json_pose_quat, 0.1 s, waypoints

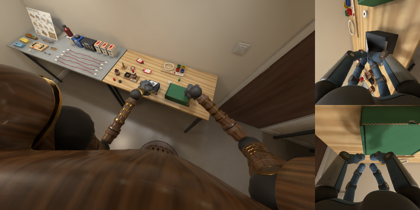R 682 -139 146, 58 -8 -81, 66 62 41, 28, tips 0 -24 179, 23 0 179, 0 24 178, -24 0 178. L 669 245 131, 81 -11 -58, -50 -65 -58, 2, tips 0 11 179, 11 0 178, 0 -11 178, -11 0 179. Base. Camera 94 18 944, 43 12 -90, 27 -96 0
{"right": {"position": [0.682, -0.139, 0.146], "rotation": [0.291, 0.422, 0.853, 0.099], "gripper": 0.028, "thumb": [0.000, -0.024, 0.179], "index": [0.023, 0.000, 0.179], "middle": [0.000, 0.024, 0.178], "ring": [-0.024, 0.000, 0.178]}, "left": {"position": [0.669, 0.245, 0.131], "rotation": [0.146, -0.797, 0.393, -0.435], "gripper": 0.002, "thumb": [0.000, 0.011, 0.179], "index": [0.011, 0.000, 0.178], "middle": [0.000, -0.011, 0.178], "ring": [-0.011, 0.000, 0.179]}, "base": [0.000, 0.000, 0.000]}

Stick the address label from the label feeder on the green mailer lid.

{"right": {"position": [0.682, -0.140, 0.145], "rotation": [0.287, 0.422, 0.855, 0.096], "index": [0.024, 0.000, 0.179], "middle": [0.000, 0.024, 0.179], "ring": [-0.024, 0.000, 0.179]}, "left": {"position": [0.701, 0.218, 0.191], "rotation": [0.152, -0.792, 0.397, -0.437], "gripper": 0.000, "thumb": [0.000, 0.005, 0.176], "index": [0.003, 0.000, 0.173], "middle": [0.000, -0.002, 0.173], "ring": [-0.001, 0.000, 0.174]}}
